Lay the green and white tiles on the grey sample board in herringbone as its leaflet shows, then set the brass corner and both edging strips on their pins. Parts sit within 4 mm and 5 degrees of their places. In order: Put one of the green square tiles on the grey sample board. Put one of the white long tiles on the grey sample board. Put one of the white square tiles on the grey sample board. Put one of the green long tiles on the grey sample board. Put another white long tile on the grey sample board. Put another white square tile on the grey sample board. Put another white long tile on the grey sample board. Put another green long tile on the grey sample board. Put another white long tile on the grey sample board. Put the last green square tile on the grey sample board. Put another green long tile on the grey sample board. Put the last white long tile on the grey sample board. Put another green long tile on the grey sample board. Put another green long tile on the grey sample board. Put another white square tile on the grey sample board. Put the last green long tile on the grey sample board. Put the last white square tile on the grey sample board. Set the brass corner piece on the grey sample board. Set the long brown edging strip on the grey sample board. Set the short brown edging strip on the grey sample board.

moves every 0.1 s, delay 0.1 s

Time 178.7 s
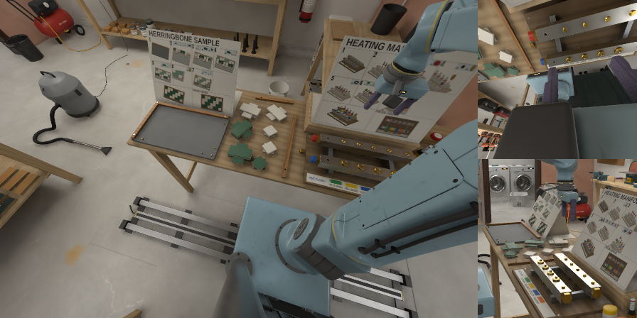C562 R598590340499600500596501473072e566516269 E515562

hold
B500503500
B500510500
B500520500
B500531500
B500541500
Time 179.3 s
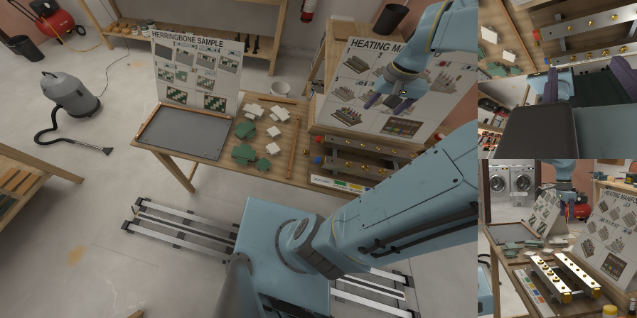C562 R598590340499600500596501473072e567516268 E515562

B500548500
B499554500
B499559500
B500563500
B500564500
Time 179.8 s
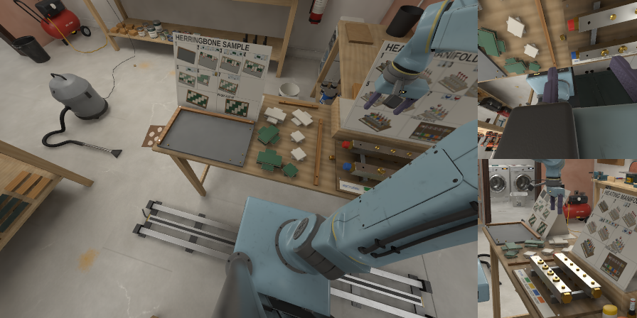C562 R599590340499600500596501473072e569516268 E515562

B500566500
B500564501
B500560501
B500555500
B499549500
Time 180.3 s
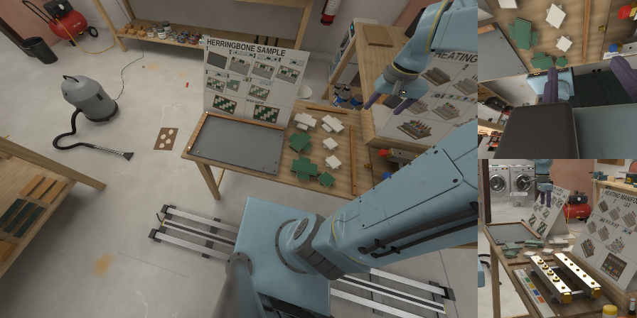C562 R598590340499600500596501473072e569516268 E515562

B499541500
B500533500
B501523500
B500513500
hold
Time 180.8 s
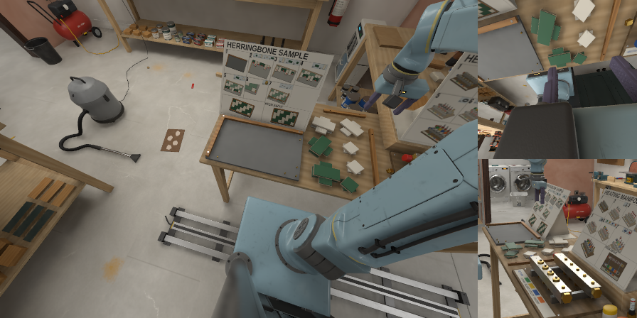C562 R599590340500600500596500473072e567516268 E515562

hold
hold
hold
hold
hold
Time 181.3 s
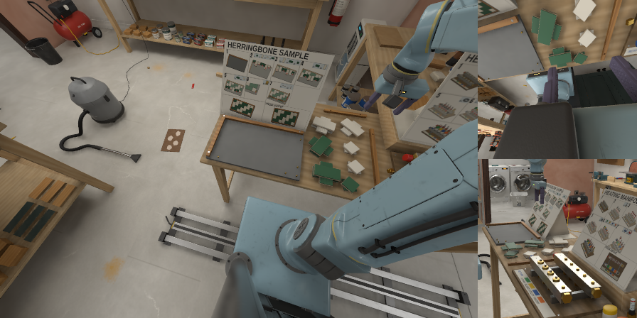C562 R598590340499600500596501473072e566516269 E515562

R500501500
R500507500e500507500
R500515500e500515500
R500522500e500520500
R500526500e501521501
R500524500e501521501
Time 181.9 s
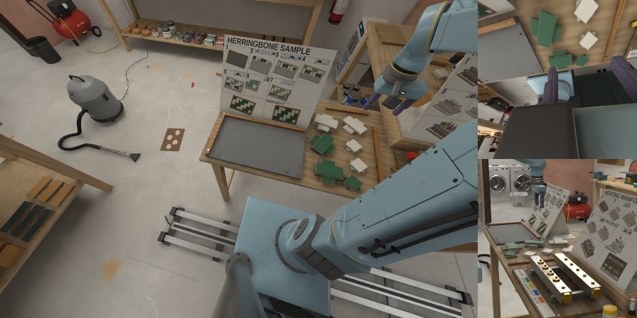C562 R599591340499600500596501473072e566517269 E515562

R500521500e500521500
R500519500e499521500
R500519500e499521499
R500515500e499520498
Re499513499
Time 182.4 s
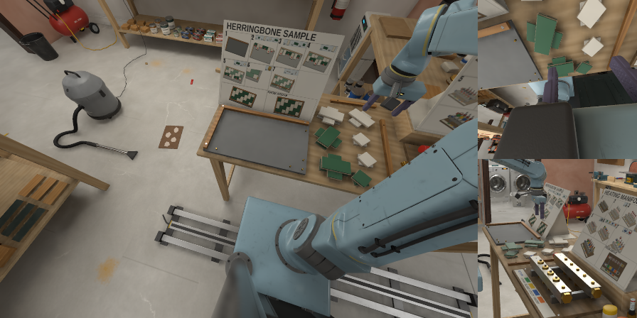C562 R598592340499600500596501473072e566517269 E515562

hold
R500500500
hold
hold
E499499
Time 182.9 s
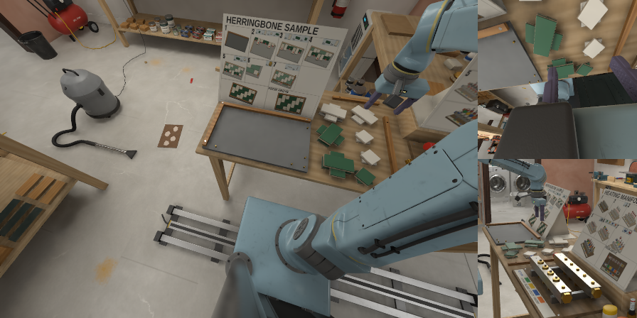C562 R598590340499600500596501473072e566516269 E515562

E484492
E455479
E424464
E404454
E404454
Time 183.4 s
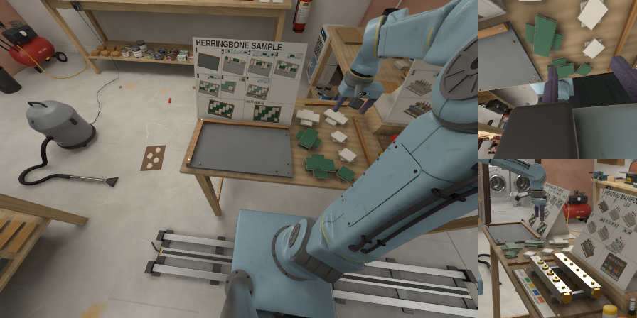C556 R574592357499600500600501493072e557518280 E504556

E425464
hold
hold
hold
hold
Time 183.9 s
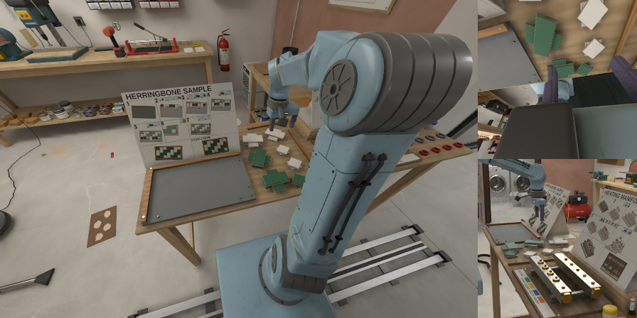C548 R532595372499600500597501525072e539521293 E486547

hold
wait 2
R504505495500502500500
R508511488500505500500
R513516481500509500500
R517521476500513500486
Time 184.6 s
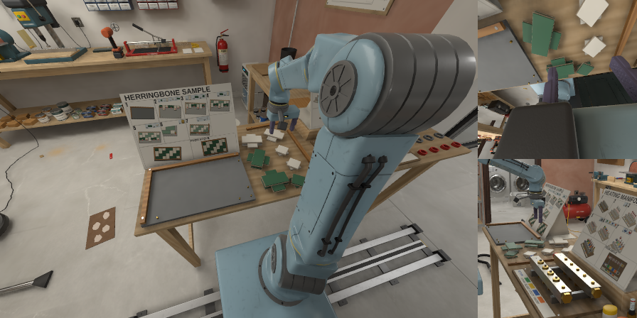C548 R533597369499600500598501521072e539521292 E485547

R521526470500519500500
R523530467500523500500
R525532465500525500500
R524532467500524500500
R520529471500519499500
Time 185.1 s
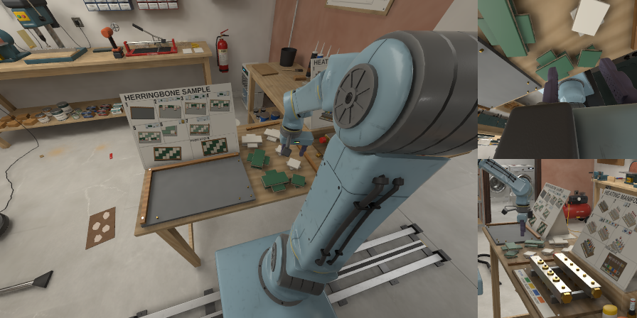C548 R544612353499600500599501485058e539519283 E485547

R516525477500514499500
R511520485500508500500
R507515491500504500500
R502508496
hold
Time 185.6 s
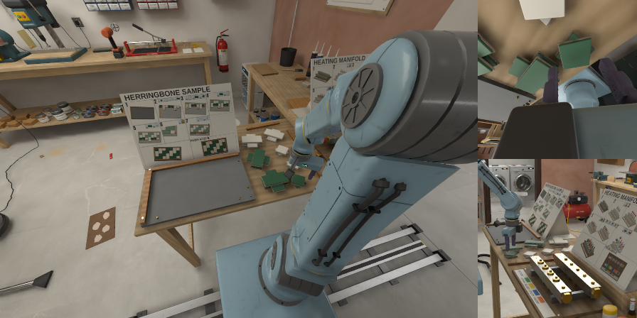C548 R552625343500600500593500463058e540519282 E485547

R500500500
hold
hold
hold
R501506501
R502512501500499500500
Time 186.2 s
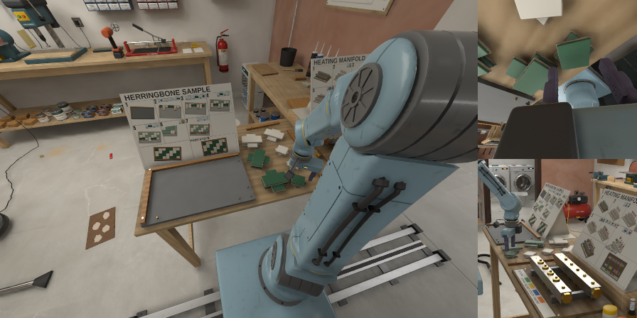C548 R552625342500600500593500463058e540519282 E485547

R502513501
R501510500
R501507500
R500505500
R500503500
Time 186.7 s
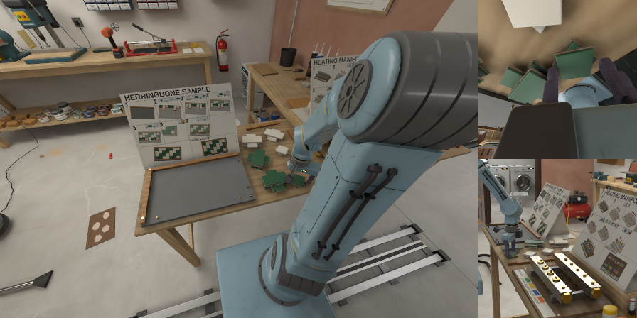C548 R553631343500600500593500463058e542520287 E485547

hold
hold
R500500500500500500483
hold
hold
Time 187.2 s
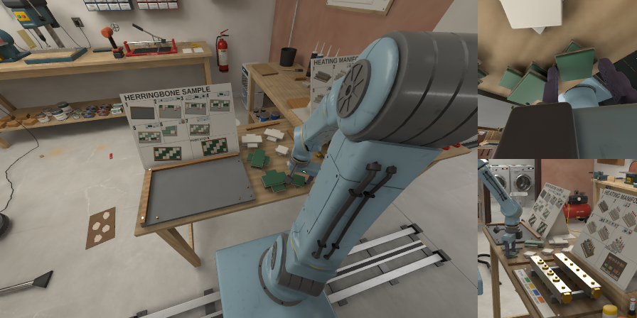C548 R553632343500600500593500463053e542520288 E485547

hold
hold
hold
R500500500500500500490
hold
hold
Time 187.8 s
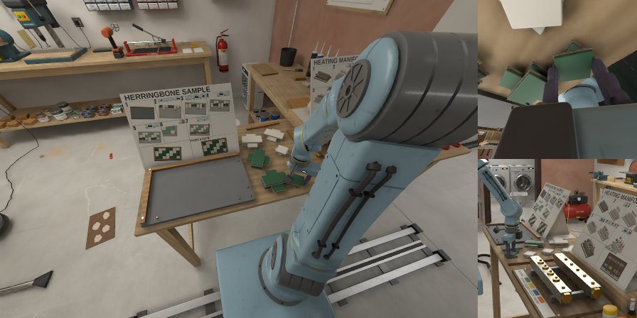C548 R553632343500600500593500463048e542520288 E485547

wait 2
R498489500
R494477500
R480469501500502500500
R465467503500504500500
R451472503500506501500
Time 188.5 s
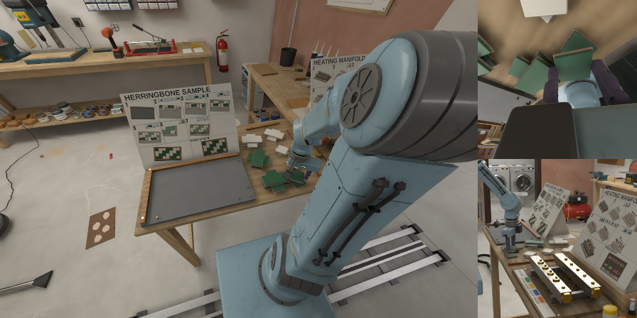C548 R549623343500600500593500462048e539519281 E485547

R442482504500509502500
R437491505500512502500
R435497505501513502500
R435500505502514503500
R434501505502515503500
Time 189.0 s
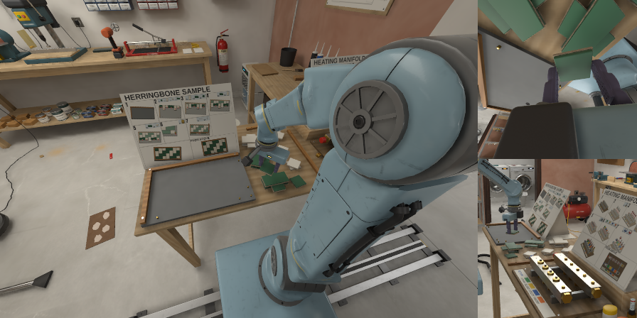C548 R518614345499600501584502446048e535519277 E485547

R435501505502515503500
R435501505502516503500
R434501505502516502500
R434501506502516502500
R434501506502517503500
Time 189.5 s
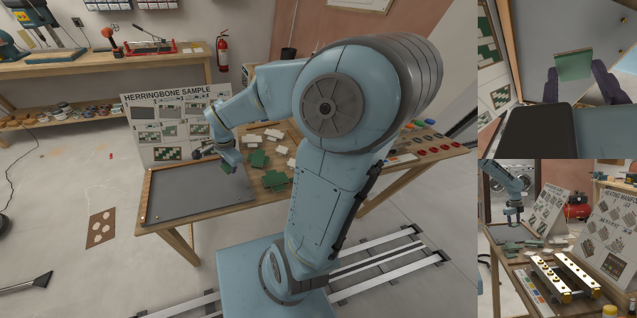C548 R482614347496600506565507424048e529521290 E485547

R435501505502516502500
R434501505502515502500
R434502506503514502500
R436504505503513501500e460521524
R436508505502512501500
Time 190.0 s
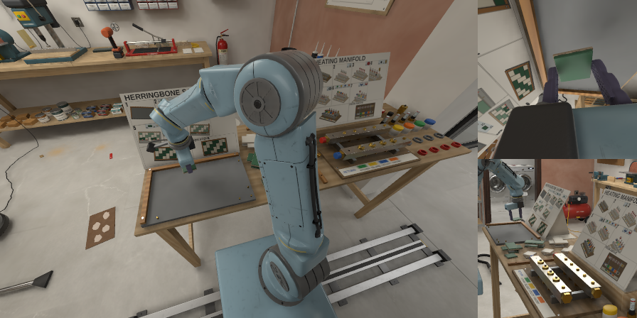C548 R447614350496599511540512409048e512528304 E485547

R442514505502510501500
R451518504502507501500
R468520503
R485519503500501501500
R495512501
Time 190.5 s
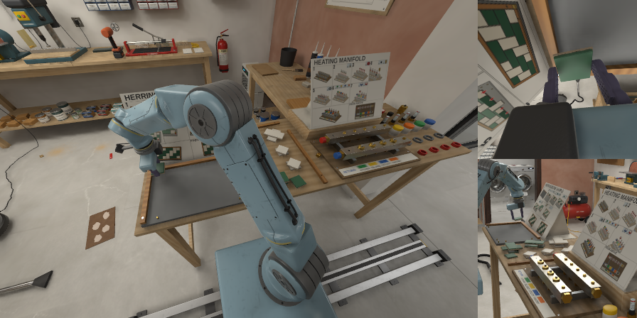C548 R420622352497599514525514404048e491541313 E485547

hold
hold
hold
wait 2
R500501499501500499500
R501501497502500499500
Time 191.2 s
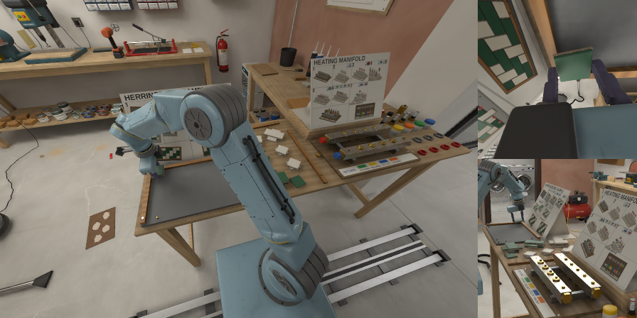C548 R418625352496599514524514404048e489542314 E485547

R501502496502500500500
R501504498
R500505500
R500505500
R500505500
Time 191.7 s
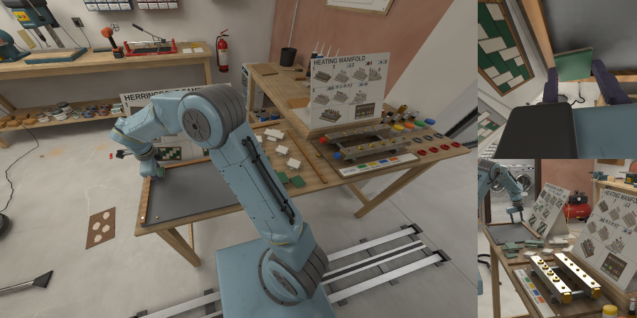C548 R418626351497599516524516404048e489542313 E485547

R500506500
R499505501
R498503501
R498502501
hold
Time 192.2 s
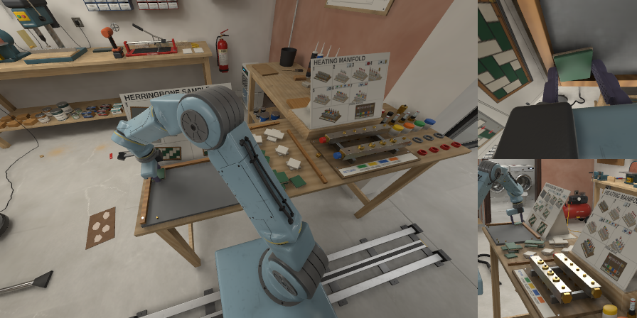C548 R418629351497599516524516404048e488543314 E485547

R500501500
hold
hold
R500501500501500499510
R500501500501500499508
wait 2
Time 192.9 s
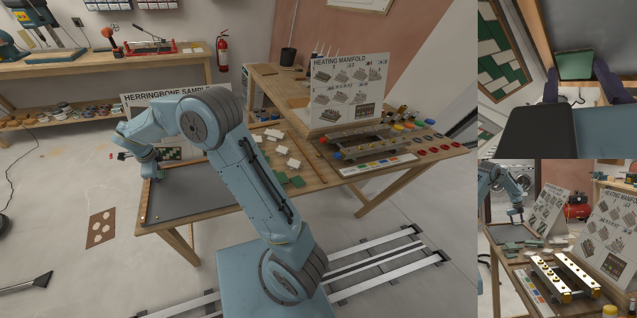C548 R418629351497599516524516404055e487543314 E485547

hold
hold
R503491501
R508481503
R521476507500501500500
R536477511499503500503
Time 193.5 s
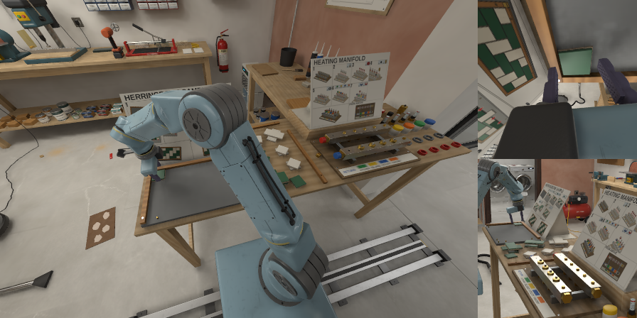C548 R419625352497599517524517405056e489542313 E485547

R549482514498505500500
R555489517498506500500e537482497
R557495518498507500500e535485497
R558498518498507500500e532487496
R557500517498508499500
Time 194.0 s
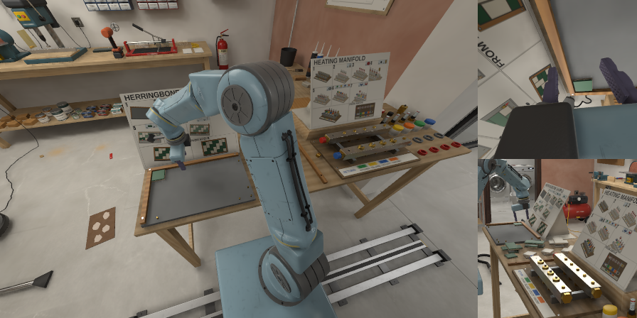C548 R448617361498599514514514402059e507532310 E485547

R558500518498509499500
R558500517498509500500
R558500518498510500500
R558501518497510500500
R557501517497510500500
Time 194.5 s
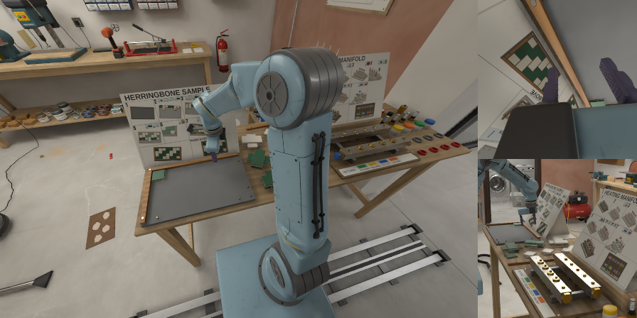C548 R480617370501599510497510401059e521527307 E485547

R558500517498510500500
R557500518498510500500
R557500520498510500500e520502509
R557501522497510500500
R555501525498510501500
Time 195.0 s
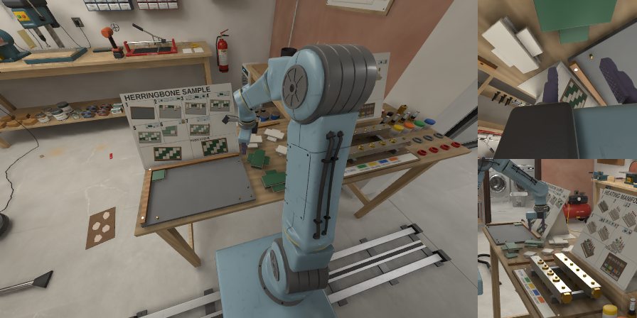C548 R512617381502600506479506402059e531526308 E485547

R550500529498509501500
R548500536498509500500
R542501542498508500500
R534502548499507500500
R527503551499507500500
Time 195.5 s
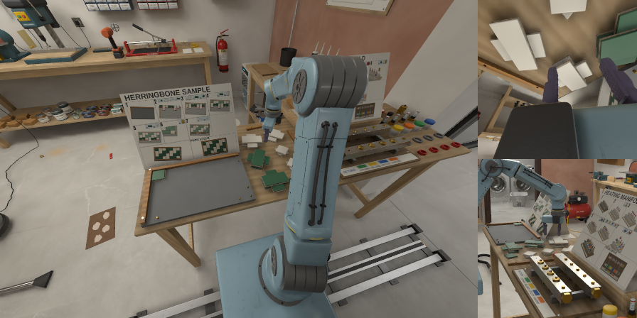C548 R537618400501600501463501407059e540533321 E485547

R520508548499505500500
R516513541500504500500
R510516527
R504516513
R500509504
